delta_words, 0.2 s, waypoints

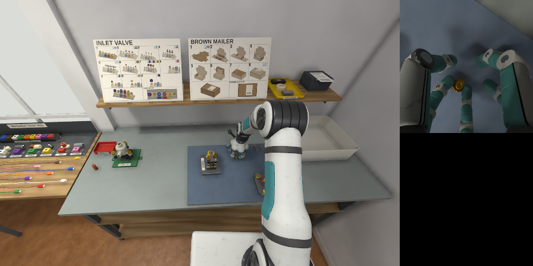R 234 809 631, 1 99 15, 92 5 -39, 50, tips 0 -35 147, 34 -11 146, 21 29 146, -16 23 152, -26 -9 152. Base. Camera 857, 0 71 71, 100 0 0

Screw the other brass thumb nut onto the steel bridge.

R left 1 down 4 near 5 tipnear 9 tipleft 1 close 3t500499500i500500500m501500500r499493498l504506498 B500500500
